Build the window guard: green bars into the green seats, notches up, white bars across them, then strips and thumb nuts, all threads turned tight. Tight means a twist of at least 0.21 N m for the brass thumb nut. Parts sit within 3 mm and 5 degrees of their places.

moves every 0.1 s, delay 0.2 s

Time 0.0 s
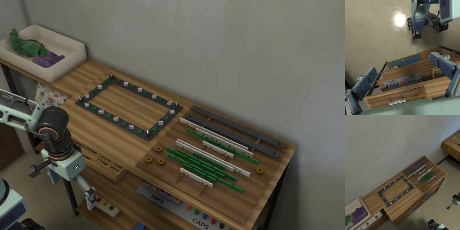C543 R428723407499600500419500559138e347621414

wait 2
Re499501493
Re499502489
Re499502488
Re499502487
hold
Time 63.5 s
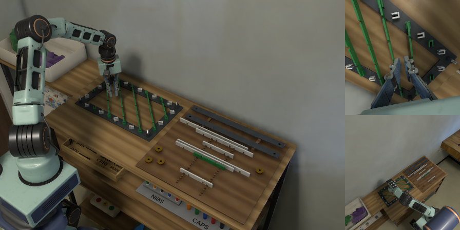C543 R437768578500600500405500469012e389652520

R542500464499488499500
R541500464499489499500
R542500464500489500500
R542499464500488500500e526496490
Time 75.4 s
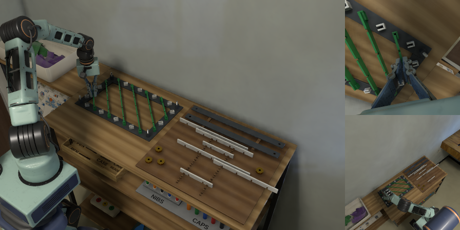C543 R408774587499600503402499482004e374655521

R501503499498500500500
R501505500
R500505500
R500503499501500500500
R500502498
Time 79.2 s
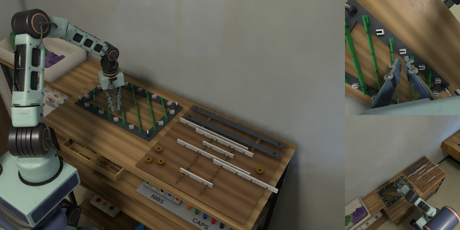C543 R442768552499600499409498459012e394641508

R539500462499492500500
R538500462500493500500
R540499460500493499500
R539500460500493499500e523500491
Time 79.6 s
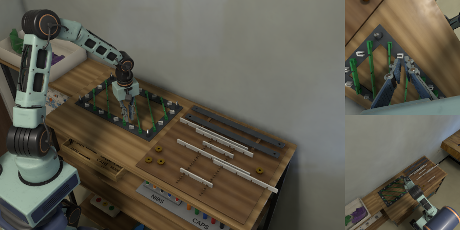C543 R458769535498600499414498449012e405638502

R538501461500493500500e523502492
R538500462499492500500
R539499461499492500500
R538500462500493500500
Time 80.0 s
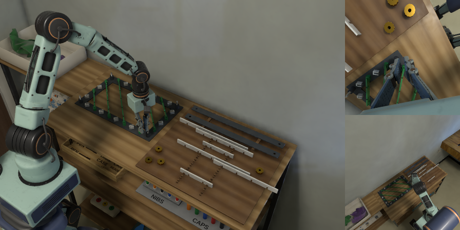C543 R475768518499600499420498440012e416639497

R538500462500493499500
R539500460500492499500e526506488
R537500461500492500500e526508489
R538500461500493500500e527509487
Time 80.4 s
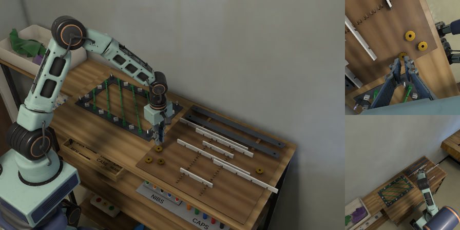C543 R491768501499600499427498431012e428641491

R539500461500493499500e527511485
R539500461500493499500e527512483
R537500462500493499500e527513483
R534500465500493499500e525513484
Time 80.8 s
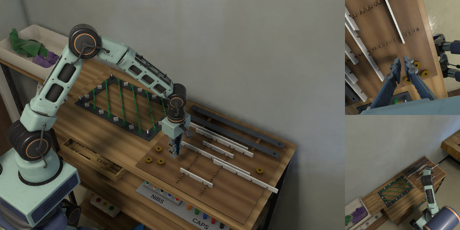C543 R508768483498600500436499423012e441646485

R530501470500494499500
R520505480500496499500
R509509491500498500500
R503510498
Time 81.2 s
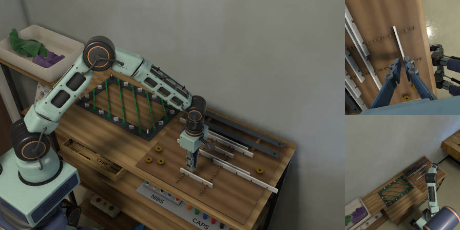C543 R522769469499600500443499418012e450651478

R501509499
R500505500
hold
hold
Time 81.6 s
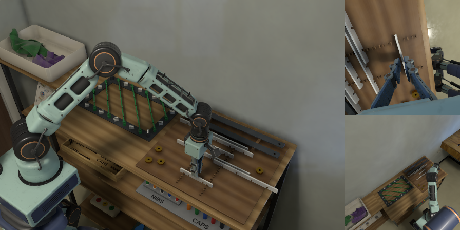C543 R523773468498600500444499417012e452653478

hold
R500502500
R500505500
R500509500
